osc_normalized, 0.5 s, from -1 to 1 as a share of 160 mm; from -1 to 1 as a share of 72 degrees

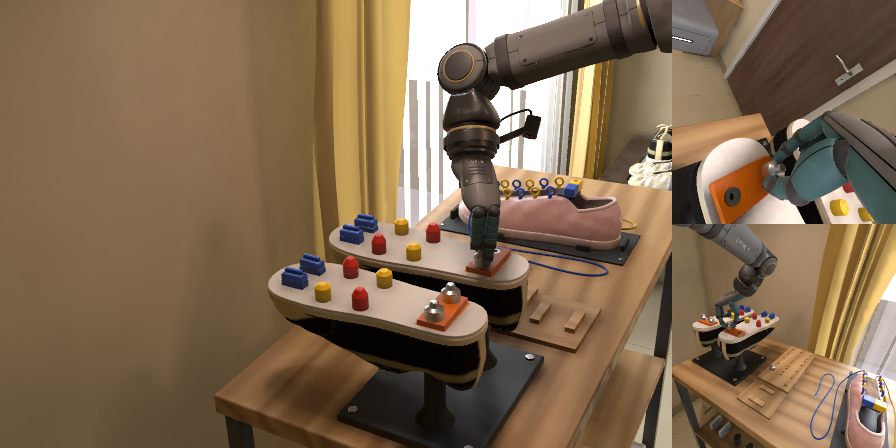R 480 94 182, 0 0 -100, -44 90 0, 7, tips 11 25 104, 15 53 105, 6 36 57. Base. Camera 169 875 612, 50 -76 -42, -85 -53 -6

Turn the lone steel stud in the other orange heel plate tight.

[-0.002, 0.000, 0.001, -0.003, 0.002, -0.812, 1.00, 0.006, -0.004, -0.001, 0.000, 0.000, 0.000, 0.000, 0.000, -0.015, 0.000, 0.000, 0.000]
